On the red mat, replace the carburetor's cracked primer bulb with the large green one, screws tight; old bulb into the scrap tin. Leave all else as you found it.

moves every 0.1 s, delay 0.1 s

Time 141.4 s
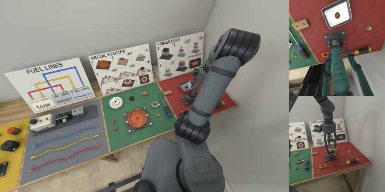C557 R587664370500600500565500576064e566554328

R494500487
R489500475
R484500464
R481501457
R480503455
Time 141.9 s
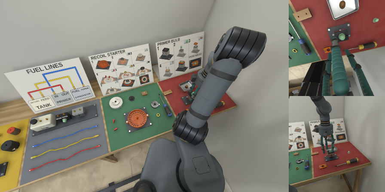C557 R581664355500600501565499576064e561548319

R482510460
R486518468
R491528480
R496533490e509516519
R499526496e507516516
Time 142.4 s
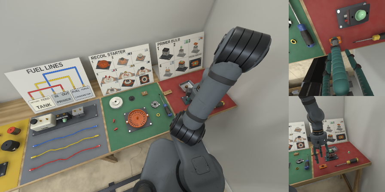C557 R574677340499600500565500576064e560549318

R499515499e503511509
R500507500
R500504500
R500502501
R500501501
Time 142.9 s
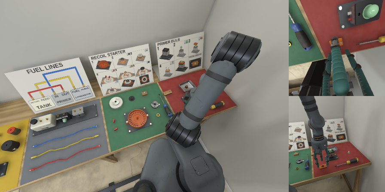C557 R574680340500600500565500576064e562552321

hold
hold
R500505500500499500500
R500510500500498500500
R500515500500498500500
R501518501
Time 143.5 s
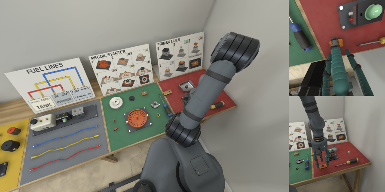C557 R574684340500600500563500577064e564555324

R501516500500499500500
R500511500
R500505500
hold
hold
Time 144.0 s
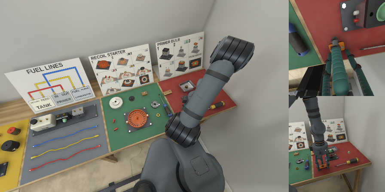C557 R574690340500600500563500578064e566559328

R500500500500500500480
hold
hold
hold
hold
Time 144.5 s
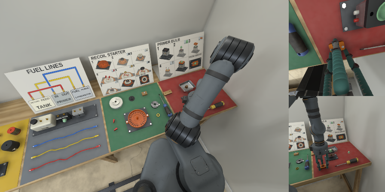C557 R574690340500600500563500578051e566559327

hold
hold
hold
R500495500
R500488500
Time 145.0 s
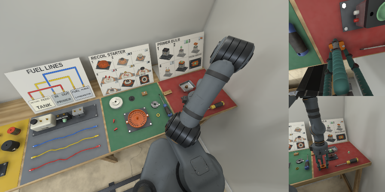C557 R574689340500600500563500578051e566558327

R500477500
R501467501
R502462504500500500500
R504462508
R508469518
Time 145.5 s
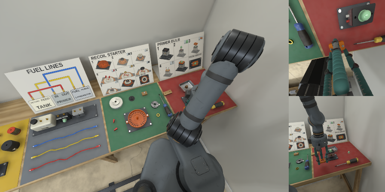C557 R575672342500600501563499578051e559548316

R513476528500501500500
R518482537500502500500
R521485543
R520488541500501501500
R517490534501501500500
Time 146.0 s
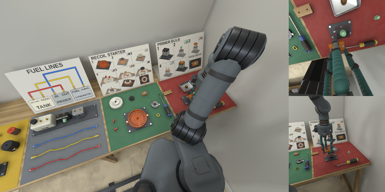C557 R584661361500600499564501576051e563550322

R511496523
R506501513
R502506506
R501507502
R500506500
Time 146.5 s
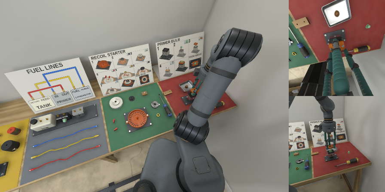C557 R588662368500600500565500576051e565553326

R500504499
hold
R500501500
hold
hold
hold
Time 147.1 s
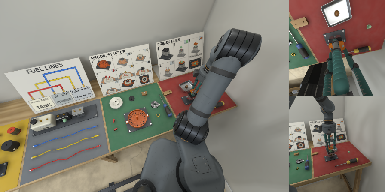C557 R588663368500600500565500576051e566553327

R500503499500501500500
R499506499
R499509500
R500509500
R500508500
R500506500
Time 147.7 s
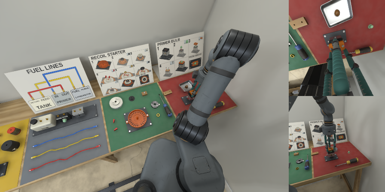C557 R588667367500600500565500576051e566555329

R500504500
R500502500
R500501500
hold
hold
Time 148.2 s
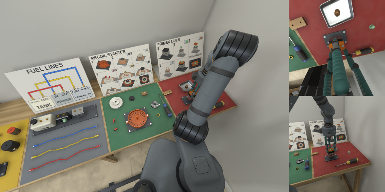C557 R587669368500600500566500576051e567555329

R500502499
R500503499
R500504500
R500504500
R500504500
R500504500
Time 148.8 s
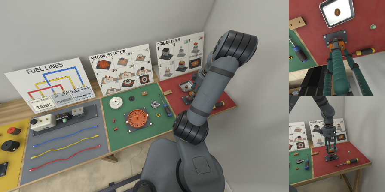C557 R588670367500600500566499576051e567556330

hold
hold
hold
R500504500499500501512
hold
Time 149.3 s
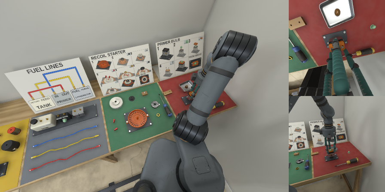C557 R588671368501600501565499576051e567556330

hold
hold
hold
hold
R500496500
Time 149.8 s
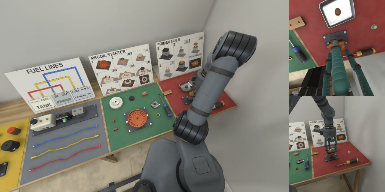C557 R587671367500600500565500576063e568557331

R500489500
R501485500
R500486500
R500489500
R500493501
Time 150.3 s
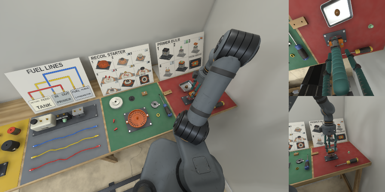C557 R588665367500600500565500576063e566554328

R500496500
hold
R500499500
hold
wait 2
R505500499500504500490
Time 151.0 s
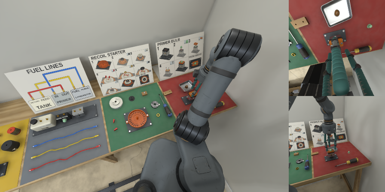C557 R587664367500600500565500576063e566553327

R511500498500509500500
R520500497500516500500
R528501495500523500500
R536501493500530500500
R541501492500534500500e522509498
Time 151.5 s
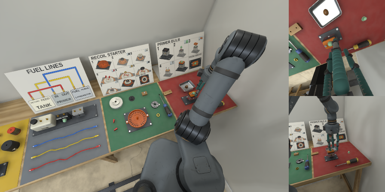C557 R597664366500600500584500554053e573555327

R543501492500535500500
R543501492500535499500
R544500493500536499500
R543500493500536499500
R542501492500534499500
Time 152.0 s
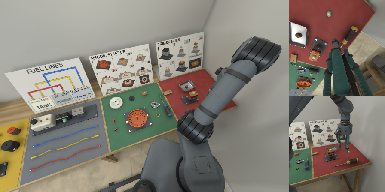C557 R621664362500600500599500490053e587561326

R540502493500533500500
R535506494501529500500
R529512495501524499500
R519522496500516499500
R511529498500510499500
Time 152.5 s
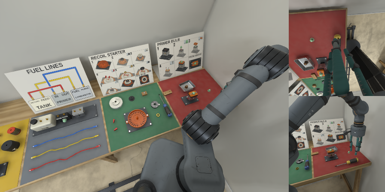C557 R639668358500600500580500440053e600569326

R505525500
R502515501
R500507500
R499505500500500500500
R500503500
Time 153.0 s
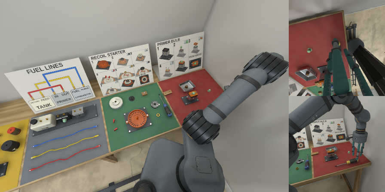C557 R642678358500600500576500436053e603573327

hold
R500500500
hold
hold
hold
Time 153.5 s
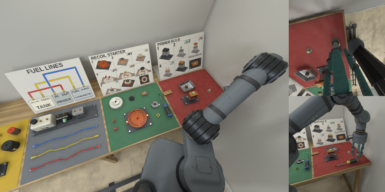C557 R642678358500600500576500436053e603573327

R500505500
R500511499
R499518499
R499522499
R500519500
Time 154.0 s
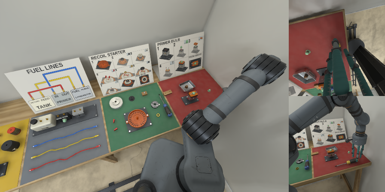C557 R641685358500600500577500436053e604577328

R500513500
R500506500
hold
R500500500
R500500500500500500487
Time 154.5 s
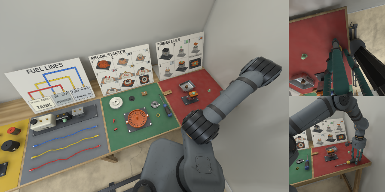C557 R641689358500600500576500436053e605579329

hold
hold
hold
hold
hold
R500494500
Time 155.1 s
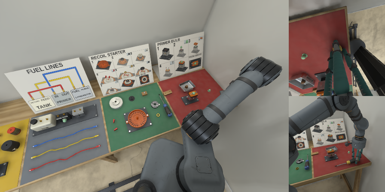C557 R641689358500600500576500436041e605579329

R499485499
R495472498
R489461496500500499500
R483456495501500496500e468469488
R478457493502500493500
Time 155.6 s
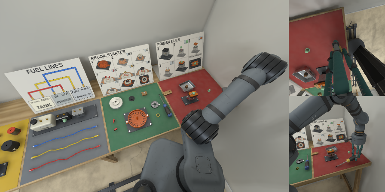C557 R638675357502600501576499435041e596568325

R474460491504500489500
R471464490504500486500
R470469489504500485500
R470474489504500486500
R473481490504500487500
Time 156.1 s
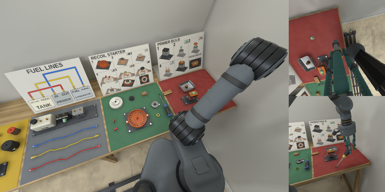C557 R624656352525596510575487435041e566550312

R477488492503500489500
R484497495501501494500
R491504497500501498500
R497507499499500500500
hold
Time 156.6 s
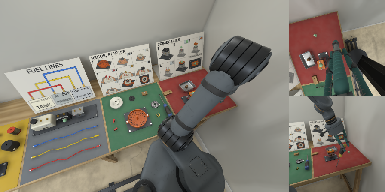C557 R615652349539591515572480434040e554547306

R499504499
hold
hold
R499505499
R498507499
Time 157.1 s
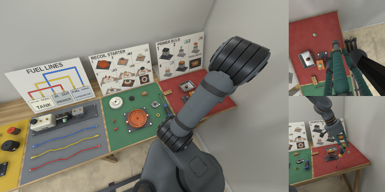C557 R615652349539591515572480434040e554547307

R498508496498501505500
R498507493496501509500
R499507492495500513500
R497507492495500514500
R496506493495500515500
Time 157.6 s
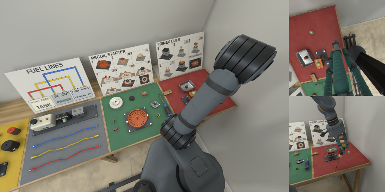C557 R614654346527596509574486434040e561547308

R495507493495500515500
R493510495495500514500
R491513497495500513500
R489516498496500511500
R487518497497500509506
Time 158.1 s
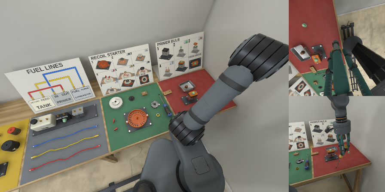C557 R614655344507600502576496435043e571549312

R483516495
R483513496
R494500499
R497499498
hold
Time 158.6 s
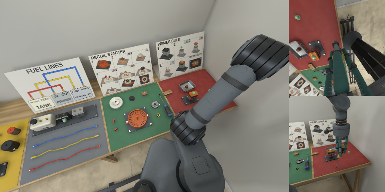C557 R609658342501600500576499435039e572550312

hold
hold
hold
hold
R500500500500500500495
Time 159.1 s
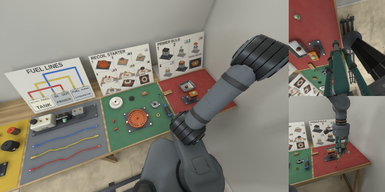C557 R609658342501600500576500435039e572550312

hold
hold
hold
R496501499
R490501497
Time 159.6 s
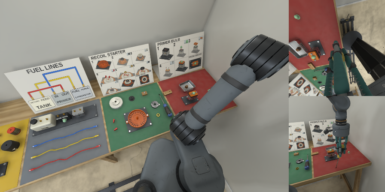C557 R609658342501600500576500435035e571550312

R484502495
R483501494
R483500494
R485498494
R491496497
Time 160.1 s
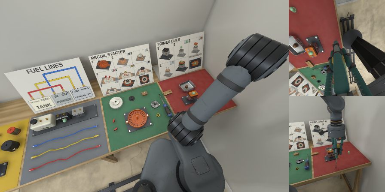C557 R601659339501600500576500435034e565547310

R499494500
R504492501
R504489501
R501491500
R499496500
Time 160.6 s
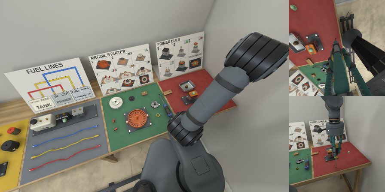C557 R600654339501600500576500435034e563546308

hold
R500500501500500500481
hold
hold
hold
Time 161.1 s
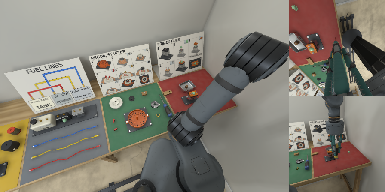C557 R600654339501600500576500435033e563546308

hold
R500501500
R500502500
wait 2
R500495500
R500488500
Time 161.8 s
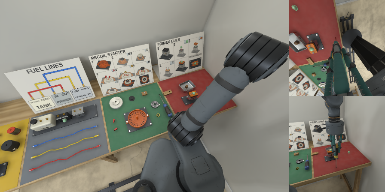C557 R600653339501600500576500435033e563546308

R500478500500499500500
R500473501500496500500
R499477504500490501500
R499485508500483501500
R498489512500473500500
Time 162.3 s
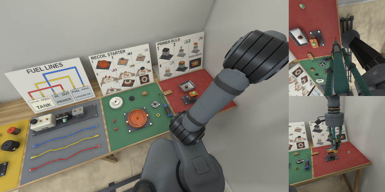C557 R600642341500600500585500447033e560543305

R496490516500464500500
R494490518500458500500
R495489519500455500500
R495489520500454500500
R495489521500454501500
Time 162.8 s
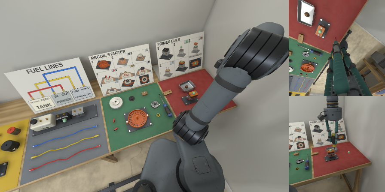C557 R597636351500600500598500522033e561543308

R495489521501453501500e502503509
R495488520501453500500
R494488519501453500500
R495488520500453500500
R496489520500454500500
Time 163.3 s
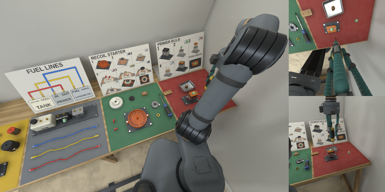C557 R594629363500600500537500593033e563544313

R496489520501454500500
R495490518501459501500
R496492514500467501500
R498497510500477500500
R499502506501486500500
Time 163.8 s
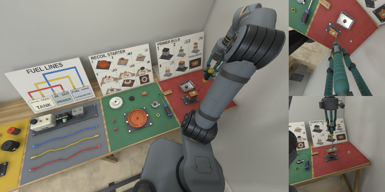C557 R592626370500600499479500598033e567546318

R499505503501493500500
R499506500
R500506500
R500504500
R500502500
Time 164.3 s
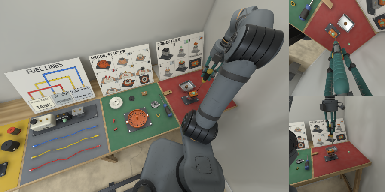C557 R592629371500600500473500596033e567546318

hold
hold
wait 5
R500504500
R500509499
R499511499
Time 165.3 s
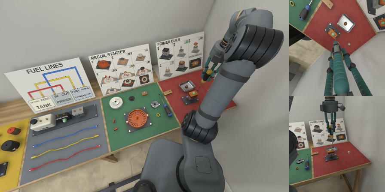C557 R592631370500600500473500596033e567546318

R500509500500503500500
R500505500500517500500
R500504501500533500500
R499504502499545500500
R500503502499550500500
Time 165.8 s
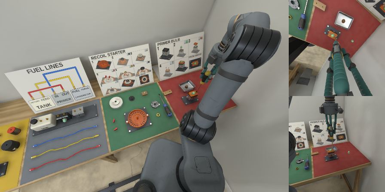C557 R591632371500600500516500599033e566547320

R500503501500552500500e493504504
R500503501500552500500
R500503501500552500500
R501503502499552500500
R501503501500548500500
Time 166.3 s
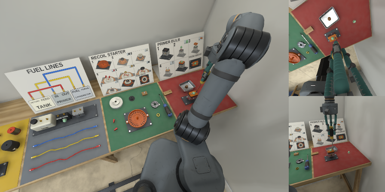C557 R592633372500600500590500544033e563549321

R501503501500541500500
R501503500500525500500
hold
hold
hold
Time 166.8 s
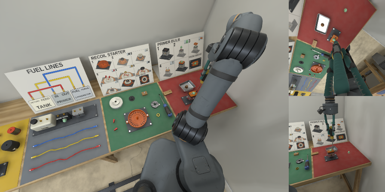C557 R592633372500600501600500506033e563549322

R501503501500517500500
R501503501500536500500
R501503501500546500500
R501503501500550500500
R501503500499552500500
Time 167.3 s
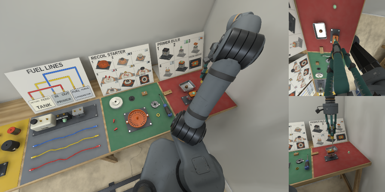C557 R592633372500600500584500446033e562550322

R501503500499552500500e496507503
R501503499500553500500
R501503499500553499500
R501503499500553500500
R501503499499552500500
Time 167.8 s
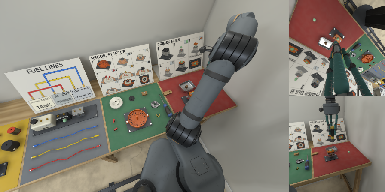C557 R593633371500600500493500400033e561553323

R500503499499552500500
R500503499500553500500
R499503499500553500500
R499503499499552500500
R499503500499548500500e497507501
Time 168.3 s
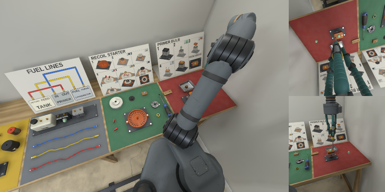C557 R593633371500600500419500441033e560555323

R499503500500542500500
R499503500500526500500
R500503500
hold
hold
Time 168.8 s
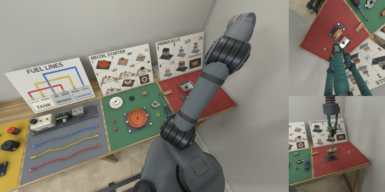C557 R592633371500600500403500477033e559556323

R500498500
R500494500500497500500
R500494500500480500500
R501496500500461500500
R501499501500449500500
